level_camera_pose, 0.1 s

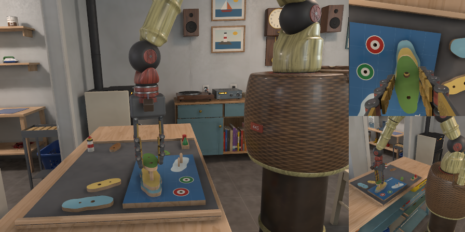R -76 260 658, 0 100 1, -98 0 -19, 43. Base. Camera 368, -1 21 98, 100 3 0
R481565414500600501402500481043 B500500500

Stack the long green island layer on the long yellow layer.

R481566415500600501402500481032
